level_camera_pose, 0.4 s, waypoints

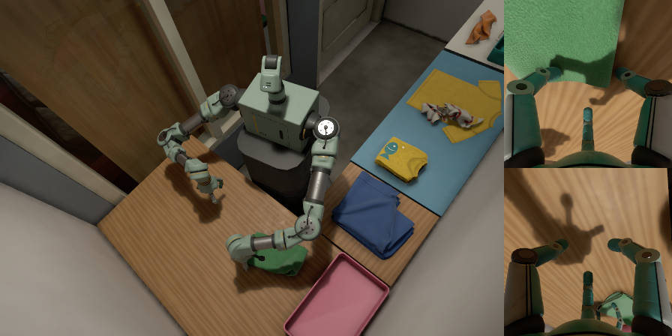R -401 1325 566, -1 100 0, 97 1 -22, 68, tips 0 -42 147, 36 21 147, -36 21 147. L -258 1393 285, -6 100 8, 14 9 -99, 90, tips 0 53 147, 46 -27 147, -46 -26 147. Base. Camera 2204, -14 88 45, 99 16 0
R400831391499600500597501478068t500500500i500500500m500500500 L436848321494600508514509401090t500500500i500500500m500500500 B500500500

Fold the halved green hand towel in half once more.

L435849321494600508514509401090
